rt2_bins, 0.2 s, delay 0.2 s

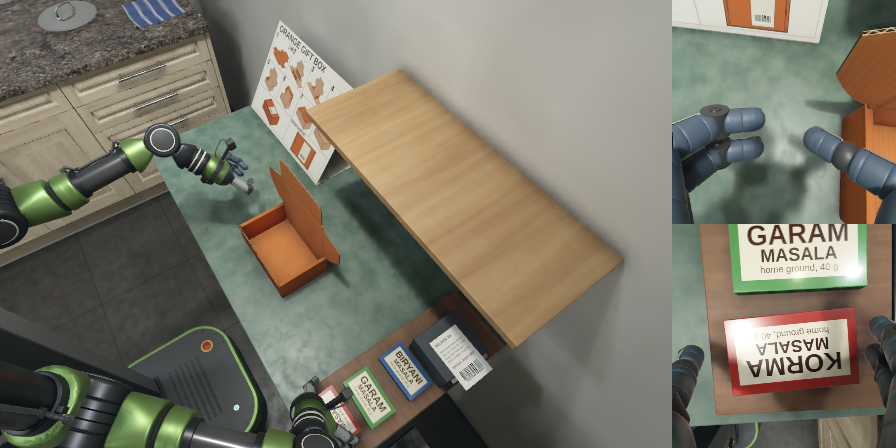R 402 -400 44, 36 -3 -93, 2 -100 4, 126, tips 0 -72 145, 12 71 147, -12 71 147. L 521 189 129, 66 8 -75, 7 -100 -5, 26, tips 0 22 129, 12 -21 130, -12 -21 130. Base. Camera 349 -474 925, 30 44 -85, 83 -55 1

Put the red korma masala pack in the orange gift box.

0 127 128 127 128 128 128 0 128 128 128 128 128 128 128 128 128 128 128 128 128 128 128 202 128 128 128 128 128 128 128 128 128 128 128 128
